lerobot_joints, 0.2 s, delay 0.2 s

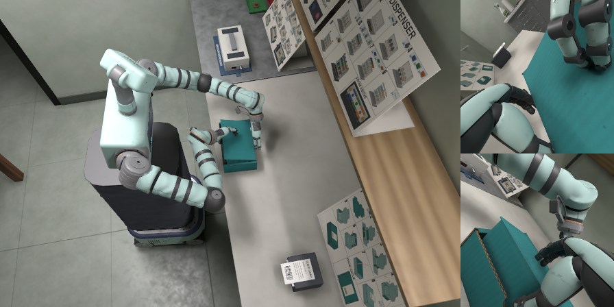R joints 74 35 -79 129 44 -98 113, 415 37 94, 26 14 -96, 84 45 29, 62, tips 12 4 104, 18 78 105, 3 78 105. L joints 57 25 -32 79 99 -93 -13, 542 35 54, 0 0 -100, -11 99 0, 60, tips 13 -3 104, 18 -75 105, 3 -76 105. Torso joints 219. Base. Camera 449 -852 1526, -2 49 -87, 100 -5 -4
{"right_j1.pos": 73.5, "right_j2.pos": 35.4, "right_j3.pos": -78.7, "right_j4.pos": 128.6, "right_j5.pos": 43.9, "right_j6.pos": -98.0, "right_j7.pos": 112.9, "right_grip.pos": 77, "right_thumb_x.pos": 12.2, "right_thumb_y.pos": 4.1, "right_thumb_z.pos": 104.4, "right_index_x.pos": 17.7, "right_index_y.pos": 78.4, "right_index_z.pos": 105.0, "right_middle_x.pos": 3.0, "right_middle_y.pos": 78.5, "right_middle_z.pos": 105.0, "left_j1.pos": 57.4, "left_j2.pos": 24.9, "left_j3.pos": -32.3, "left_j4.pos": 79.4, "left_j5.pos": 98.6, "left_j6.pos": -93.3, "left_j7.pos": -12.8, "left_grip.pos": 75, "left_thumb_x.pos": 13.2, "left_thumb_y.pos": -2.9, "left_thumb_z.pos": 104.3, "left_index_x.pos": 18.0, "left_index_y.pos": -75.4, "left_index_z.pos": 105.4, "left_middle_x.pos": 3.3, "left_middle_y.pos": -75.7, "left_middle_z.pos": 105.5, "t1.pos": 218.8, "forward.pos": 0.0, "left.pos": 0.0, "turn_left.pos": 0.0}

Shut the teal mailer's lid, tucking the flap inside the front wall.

{"right_j1.pos": 73.7, "right_j2.pos": 35.5, "right_j3.pos": -78.7, "right_j4.pos": 128.5, "right_j5.pos": 44.6, "right_j6.pos": -97.6, "right_j7.pos": 112.5, "right_grip.pos": 58, "right_thumb_x.pos": 10.2, "right_thumb_y.pos": 10.1, "right_thumb_z.pos": 105.4, "right_index_x.pos": 17.7, "right_index_y.pos": 69.1, "right_index_z.pos": 105.3, "right_middle_x.pos": 4.0, "right_middle_y.pos": 73.5, "right_middle_z.pos": 106.0, "left_j1.pos": 57.3, "left_j2.pos": 25.0, "left_j3.pos": -32.3, "left_j4.pos": 79.6, "left_j5.pos": 98.5, "left_j6.pos": -93.3, "left_j7.pos": -12.7, "left_grip.pos": 74, "left_thumb_x.pos": 14.2, "left_thumb_y.pos": -2.9, "left_thumb_z.pos": 105.4, "left_index_x.pos": 18.0, "left_index_y.pos": -75.8, "left_index_z.pos": 105.3, "left_middle_x.pos": 3.8, "left_middle_y.pos": -76.5, "left_middle_z.pos": 105.0, "t1.pos": 218.6, "forward.pos": -0.2, "left.pos": 0.0, "turn_left.pos": 0.0}
